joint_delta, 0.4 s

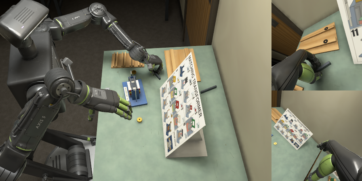R joints 36 114 14 108 117 -94 22, 286 -400 499, 0 0 -100, 100 0 0, 96, tips 15 -12 123, 21 106 124, 4 106 125, -13 107 122, -28 104 102. L joints 84 30 -113 86 44 -60 95, 584 171 19, 0 0 -100, -95 -31 0, 18, tips 15 -31 125, 24 -63 126, 6 -64 125, -10 -40 66, -22 -39 60. Torso joints 447. Base. Camera 301 -938 1234, 9 64 -77, 97 -22 -6

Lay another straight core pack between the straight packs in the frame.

R499500500500500500500500t500500500i500500500 L500499500499499500500488t500494500i500507500m500505500r500500500l500499500 B500500500
